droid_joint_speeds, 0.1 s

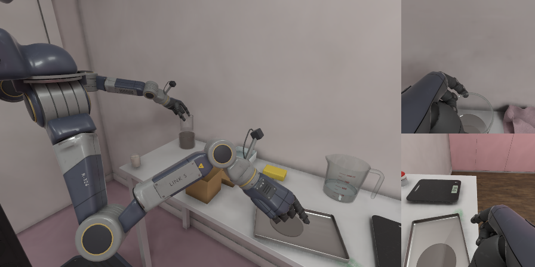R joints 96 35 -51 95 5 -72 78, 364 -666 126, 55 -15 -82, -26 -97 0, 71, tips 15 -12 123, 15 106 124, 6 44 74, -10 40 66, -22 39 59. L joints 7 86 -97 59 52 -43 104, 699 -68 180, 21 -57 -80, -94 -34 0, 45, tips 15 -5 125, 15 -87 125, 6 -45 63, -10 -42 56, -22 -42 51. Torso joints 528. Camera -81 -713 499, 76 53 -38, 57 -82 0

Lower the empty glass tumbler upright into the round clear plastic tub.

[0.00, -0.01, 0.00, 0.00, 0.00, 0.01, 0.00, 0.26, 0.000, 0.000, 0.000, 0.000, 0.000, 0.000, 0.000, 0.000, 0.000, 0.000, 0.000, 0.000, 0.000, 0.000, 0.000, 0.00, 0.00, -0.01, 0.00, 0.00, 0.01, 0.01, 0.68, 0.000, 0.000, 0.000, 0.000, 0.000, 0.000, 0.000, 0.000, 0.000, 0.000, 0.000, 0.000, 0.000, 0.000, 0.000, 0.003]
